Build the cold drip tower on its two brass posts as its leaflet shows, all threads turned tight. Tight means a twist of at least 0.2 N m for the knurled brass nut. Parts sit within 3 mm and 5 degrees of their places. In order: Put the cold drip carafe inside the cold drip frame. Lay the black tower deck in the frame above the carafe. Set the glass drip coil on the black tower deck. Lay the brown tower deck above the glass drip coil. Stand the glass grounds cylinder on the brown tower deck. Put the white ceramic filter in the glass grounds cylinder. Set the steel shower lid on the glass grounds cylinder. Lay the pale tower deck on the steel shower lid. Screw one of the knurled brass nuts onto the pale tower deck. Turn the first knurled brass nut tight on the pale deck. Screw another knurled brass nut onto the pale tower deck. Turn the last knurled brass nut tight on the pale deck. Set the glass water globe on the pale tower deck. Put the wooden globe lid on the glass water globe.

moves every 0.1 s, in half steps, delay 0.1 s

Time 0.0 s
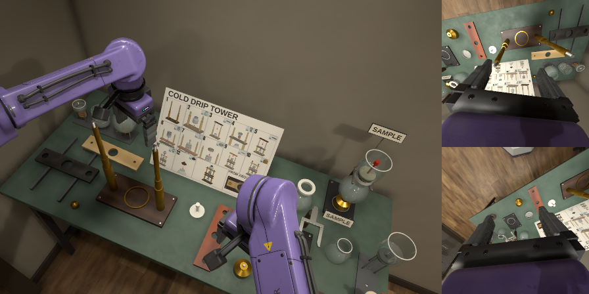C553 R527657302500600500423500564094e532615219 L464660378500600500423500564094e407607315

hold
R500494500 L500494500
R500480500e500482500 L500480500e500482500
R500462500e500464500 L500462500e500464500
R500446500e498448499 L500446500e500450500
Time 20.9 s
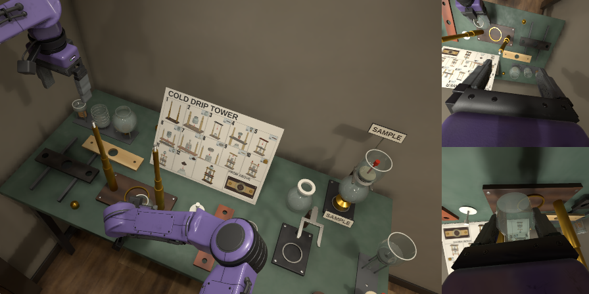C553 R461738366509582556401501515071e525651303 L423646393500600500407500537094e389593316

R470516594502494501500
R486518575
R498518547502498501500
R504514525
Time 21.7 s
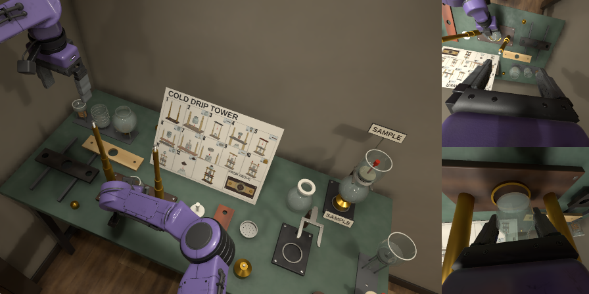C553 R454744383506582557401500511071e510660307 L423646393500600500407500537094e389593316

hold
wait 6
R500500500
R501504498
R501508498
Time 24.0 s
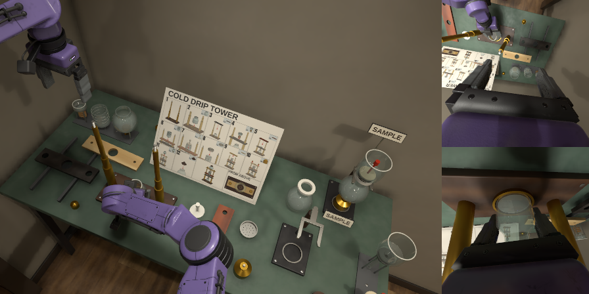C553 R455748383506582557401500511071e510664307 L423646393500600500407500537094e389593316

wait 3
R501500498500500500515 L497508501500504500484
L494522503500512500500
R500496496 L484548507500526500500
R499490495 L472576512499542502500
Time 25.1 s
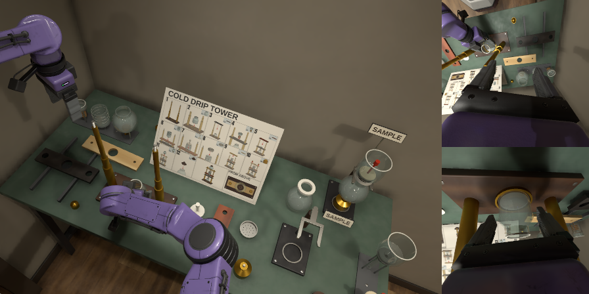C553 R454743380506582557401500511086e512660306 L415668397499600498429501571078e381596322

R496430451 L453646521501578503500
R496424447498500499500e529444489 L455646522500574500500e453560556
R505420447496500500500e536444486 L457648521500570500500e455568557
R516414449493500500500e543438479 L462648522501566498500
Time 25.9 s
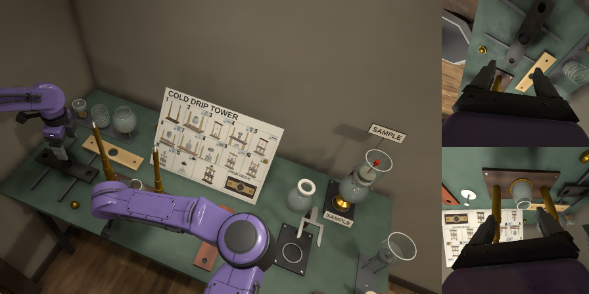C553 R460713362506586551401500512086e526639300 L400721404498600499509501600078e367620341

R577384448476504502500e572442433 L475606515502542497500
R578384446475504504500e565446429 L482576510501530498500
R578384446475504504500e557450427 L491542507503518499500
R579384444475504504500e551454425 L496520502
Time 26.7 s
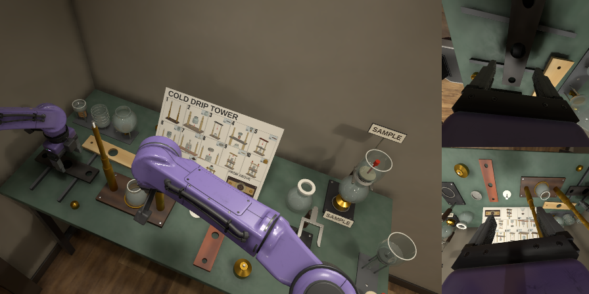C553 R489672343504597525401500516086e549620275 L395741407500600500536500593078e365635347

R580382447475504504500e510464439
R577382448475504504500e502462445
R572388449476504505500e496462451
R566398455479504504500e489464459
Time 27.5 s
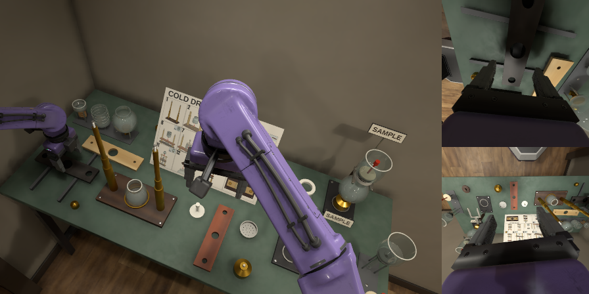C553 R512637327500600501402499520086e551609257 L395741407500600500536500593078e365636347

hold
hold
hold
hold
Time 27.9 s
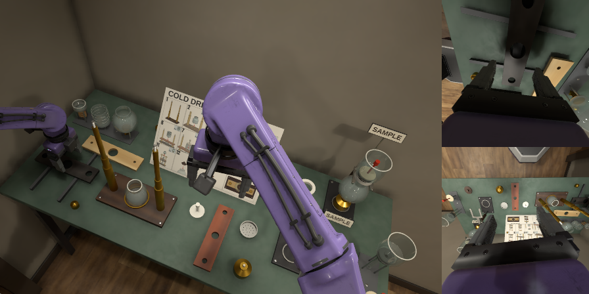C553 R512636327500600500402500519086e550608257 L395741407500600500536500593078e365636347

L501506498
L500518500
L500538500
L502554501
L502558501
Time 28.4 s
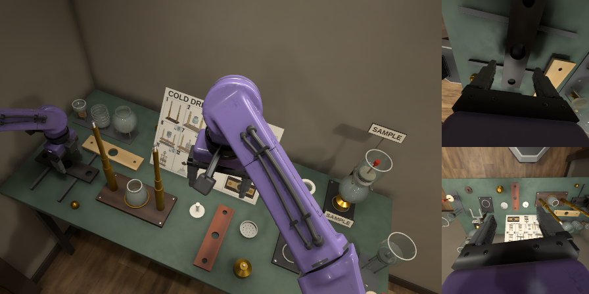C553 R513636327500600500402500520086e550607257 L395744407500600500536500593078e366637348

L502552501
L500532500503502499500
L499518497
hold
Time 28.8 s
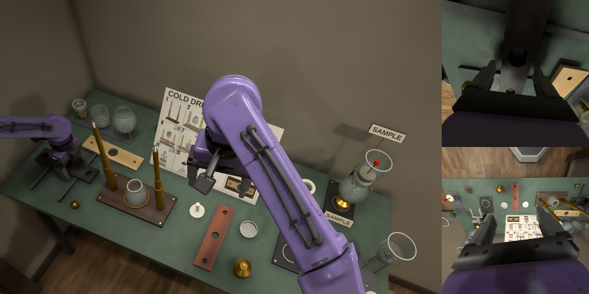C553 R513636327500600500402500520086e550607257 L395754407500600500537500593078e368643350

hold
hold
L499500502500500500468
hold
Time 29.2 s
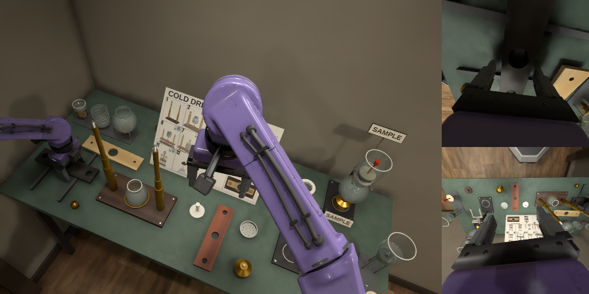C553 R512636327500600500402500520086e550607257 L395754406500600501537499593078e368643350

hold
hold
L500498500
L501494498
L501486498
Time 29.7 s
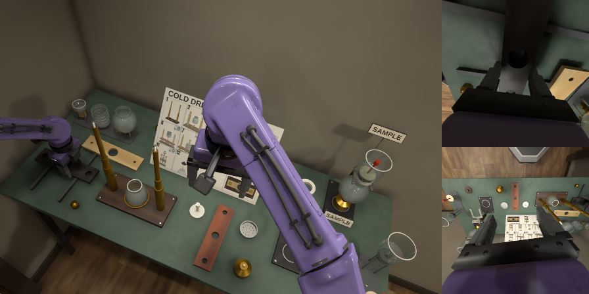C553 R512636327500600500402500520086e550607257 L395754407500600501537500593057e368644350

L500470500
L500458500
L500452500
L501458498
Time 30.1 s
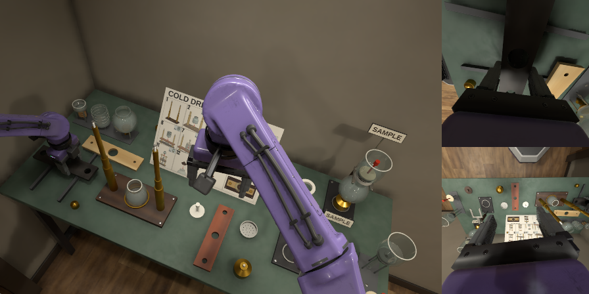C553 R512636327500600500402500520086e550607257 L395749407500600501537499593057e367641349

L500472500
L500486500
hold
hold
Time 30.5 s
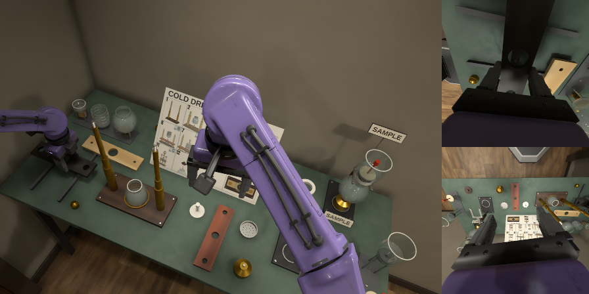C553 R512636327500600500402500520086e550607257 L395744407500600501537499593057e366637348

hold
L500490496
L497480489500498500500
L498456476
L500432461
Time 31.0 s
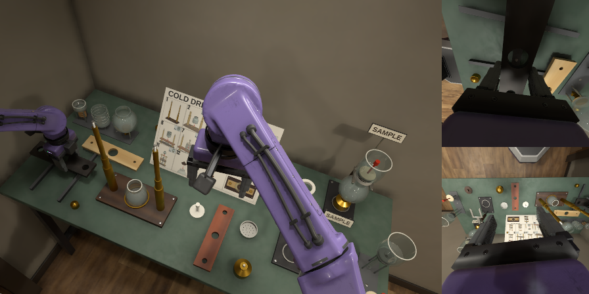C553 R513636327500600500402500520086e550607257 L395742406500600501536499593057e365636347

L514406445499502502500
L530390434499504502500e473420452
L550382427497508501500
L562382423497510501500
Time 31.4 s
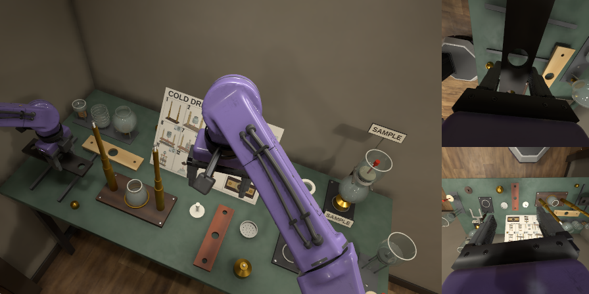C553 R512636327500600500402500520086e550607257 L398726396500600501537499593057e361623340

L570382425497512501500
L573382427499512502500
L575380435499514502500
L577378443498514499500
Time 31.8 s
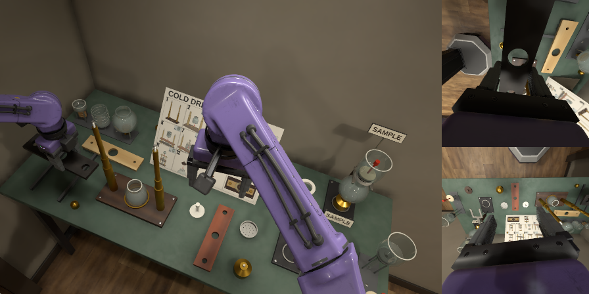C553 R512636327500600500402500520086e550607257 L411705383500600501544499590057e360609331

L579374452498514499500e521456461
L582372460498514499500e527462465
L581370464499514502500e537464468
L584374468499514502500
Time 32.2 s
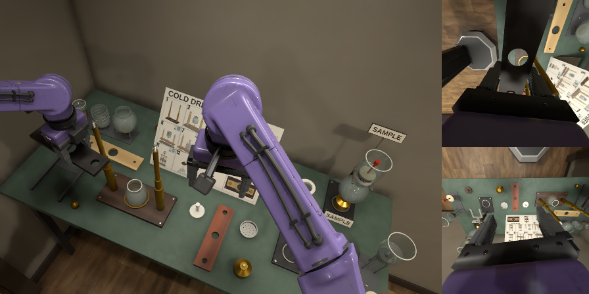C553 R512636327500600500402500519086e550607257 L425682375500600501551499586057e364600323

L590386476500508500500
L599408489498500499500
L606442509498486499500
L610478525498476499500
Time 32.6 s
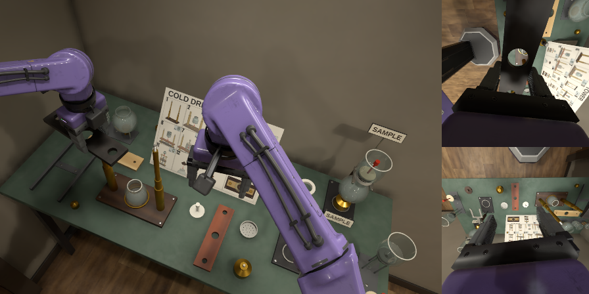C553 R512636327500600500402500520086e550607257 L441663371499600500554500584057e375595319

L601510534501472498500
L583532532501474498500
L554552522503482499500
L528566512501488498500
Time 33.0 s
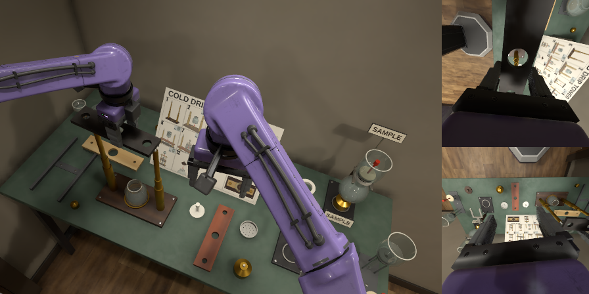C553 R513636327500600500402500520086e550607257 L458665377499600500540501592057e393597323

L509582505
L501594503
L499604502
L500608500
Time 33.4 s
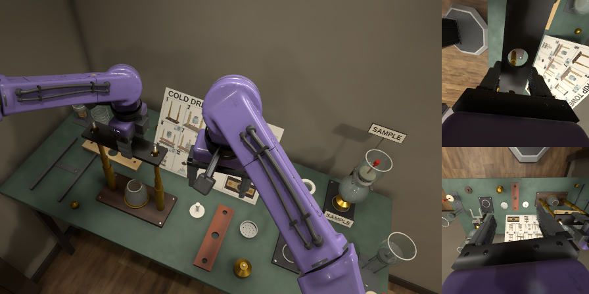C553 R512636327500600500402500519086e550607257 L461680378500600500537500593057e398601327

L500606500
L498596499
L498576499
L498554499
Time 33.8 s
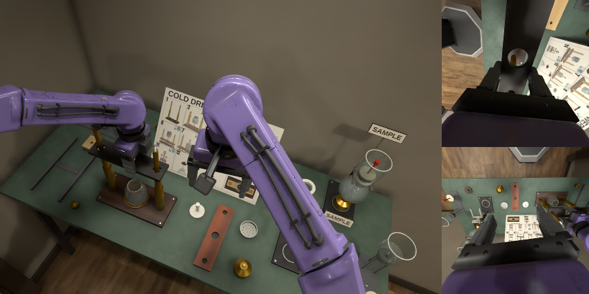C553 R513636327500600500402500520086e550607257 L461698378500600500537500593057e401606331

L498530499
L500514500
hold
hold
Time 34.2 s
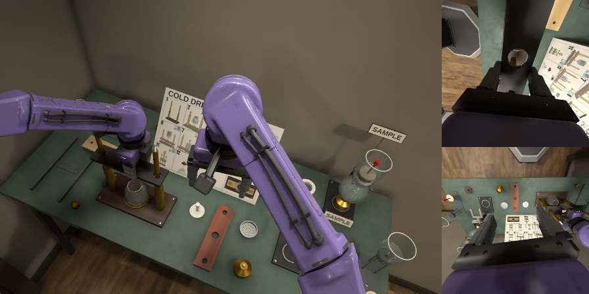C553 R513636327500600500402500520086e550607257 L461704378500600500537500593057e402609333

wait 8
L500502500
L500506500
L499510502502500501500
L499510502
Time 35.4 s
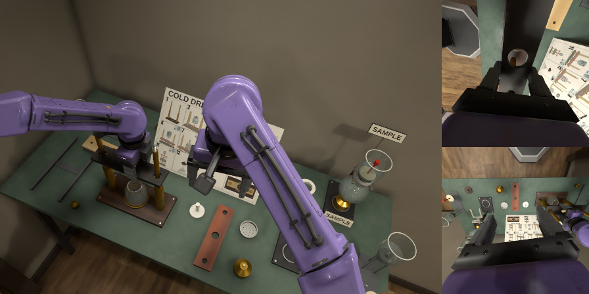C553 R513636327500600500402500520086e550607257 L461705378500600500537500593057e403609333

L499510502
L500510500
L500512500
L500512500
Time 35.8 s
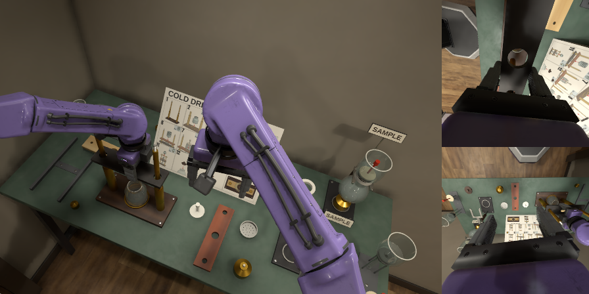C553 R513636327500600500402500520086e550607257 L461707378500600501537500593057e403610334

L498512499
L498510499
hold
L500504500
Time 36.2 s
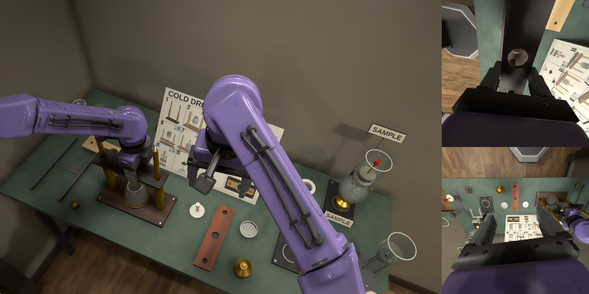C553 R513636327500600500402500520086e550607257 L461709378500600501537499593057e404611334

hold
hold
hold
L500506500
L500516500499500502500
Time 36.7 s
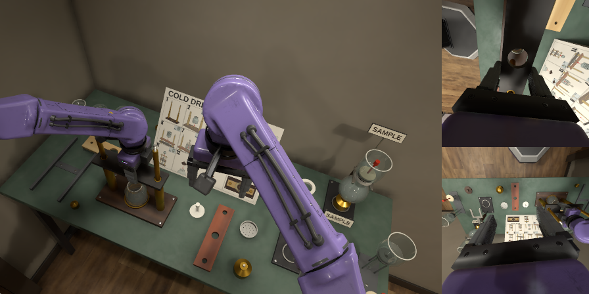C553 R513636327500600500402500520086e550607257 L461710378500600501537499593057e404611334

L498534499
L500546500e506526517
L500546500e504524516
L500534500e503518511
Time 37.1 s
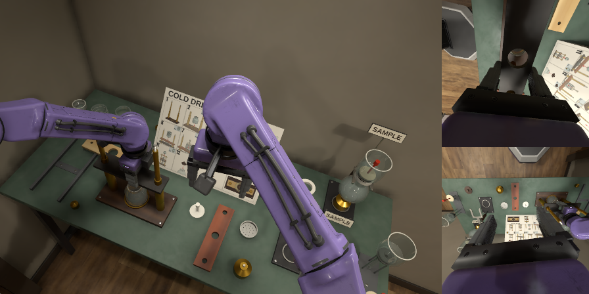C553 R513636327500600500402500520086e550607257 L461716378499600500537500593057e405614336

Le504508505
L498506499
hold
hold
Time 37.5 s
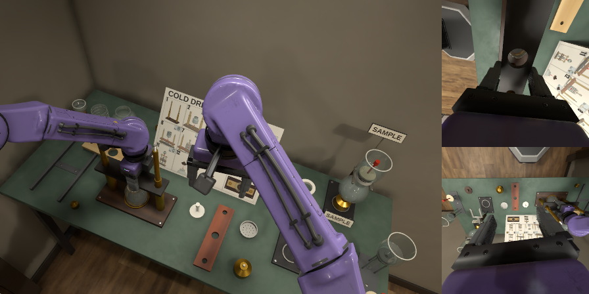C553 R512636327500600500402500520086e550607257 L461719378499600500537500593057e406616338

R500500500
hold
hold
L500502500500500500515
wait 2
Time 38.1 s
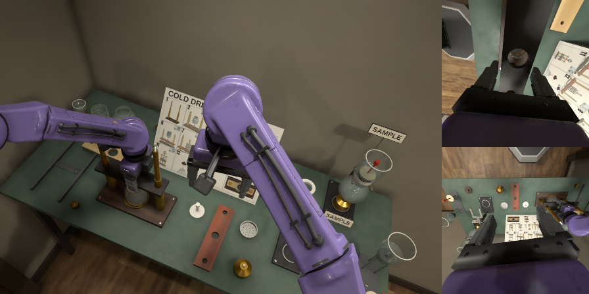C553 R513636327500600500402500520086e550607257 L461719378500600500536500593072e405616338

hold
L500496500
L500492500
L498480499
L498464499500498500500
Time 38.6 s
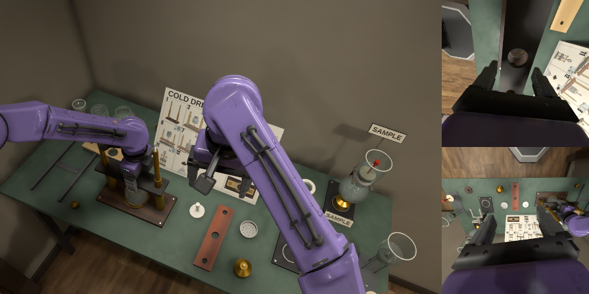C553 R513636327500600500402500520086e550607257 L461719378499600500537500593072e405616338

L495438501500494500500
L490412506500488500500
L483392509500484500500
L477376512499482502500
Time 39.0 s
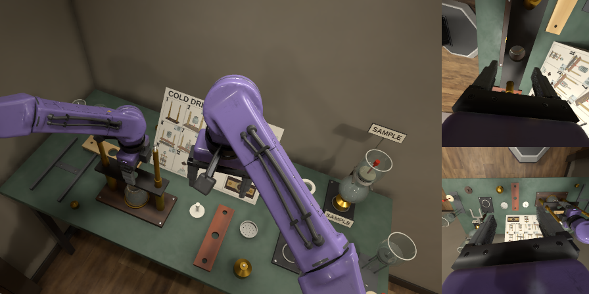C553 R513636327500600500402500520086e550607257 L459707379500600500532500595072e403611335

L470368515499484502500
L467366517499486502500
L458372517499484502500
L445380514499478502500
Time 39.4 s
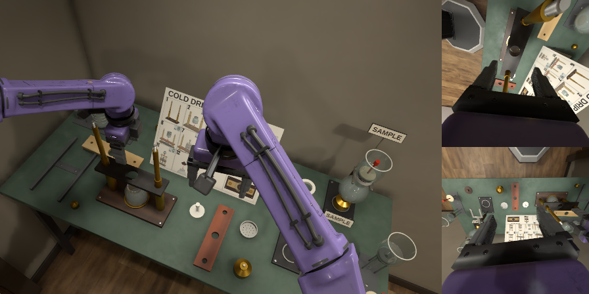C553 R513636327500600500402500520086e550607257 L454683382499600500522500597072e396602329

L430396508500470500500
L421416500500462500500
L424440495498460499500
L439462494498466499500
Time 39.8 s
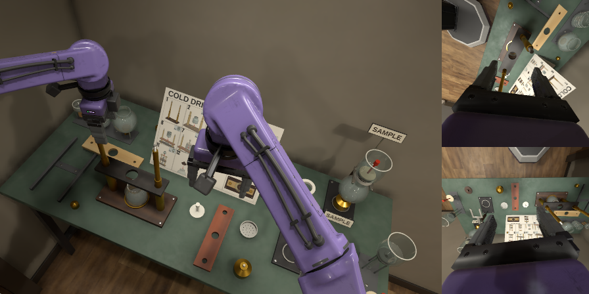C553 R513636327500600500402500520086e550607257 L442665383500600501503499600072e388596321

L458480496497476501500
L478490498
L491496499
hold
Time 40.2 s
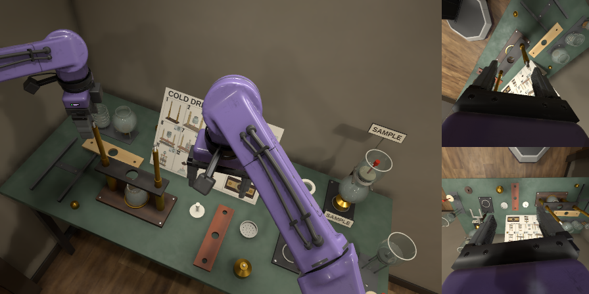C553 R512636327500600500402500520086e550607257 L435661382500600499489501599072e383593317

hold
B501500500
B508500500
B521500500
B536500501
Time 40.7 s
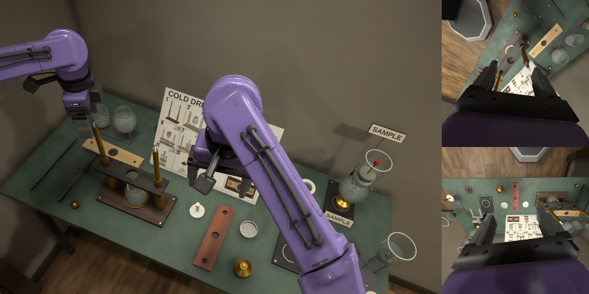C553 R513635327500600500402500520086e550607258 L435661382500600499490500599072e384593318

B549500503
B557501504
B561501503
B560501501
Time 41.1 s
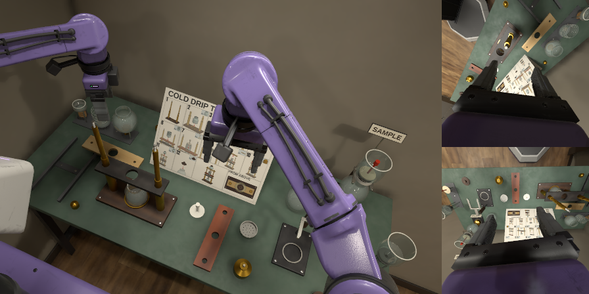C553 R520636345500600500402500520086e557607275 L442661400500600499490501599072e391593335

L498498496 B555500499
B545500499
B532500499
B516500500
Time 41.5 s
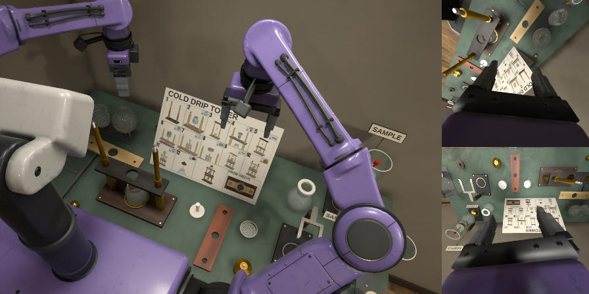C553 R529636367500600499402500520086e565607296 L451662422499600499490501599072e399593356

hold
hold
hold
hold
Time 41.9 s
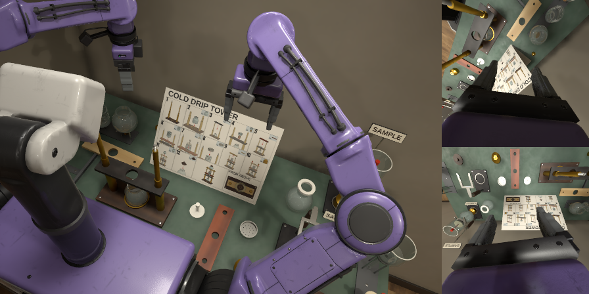C553 R529636370500600500402500519086e567607300 L451661425500600499489501599072e400593360

hold
hold
hold
hold
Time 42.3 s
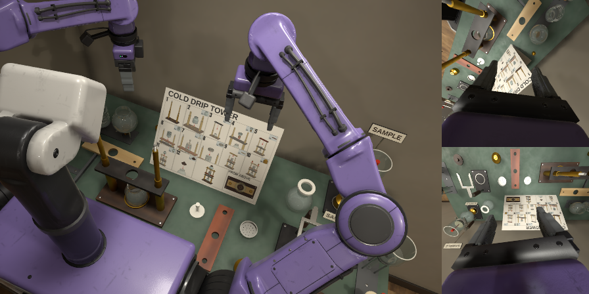C553 R530636370500600500402500520086e567607300 L452662425499600499490501599072e401593360

hold
hold
L494506506500496500495
L485514510502488501500
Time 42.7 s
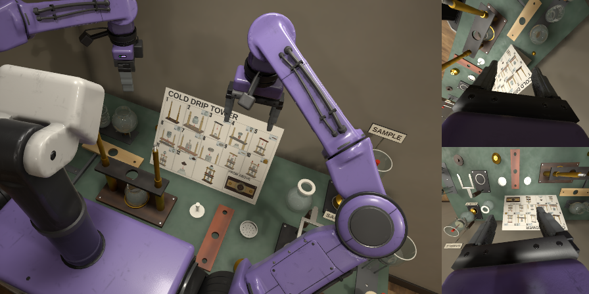C553 R530636370500600500402500520086e567607300 L452661425500600499490501599072e401593360

L466532522502472501500
L448552537502456501500
L427574552501438498500
L414588563501426498500
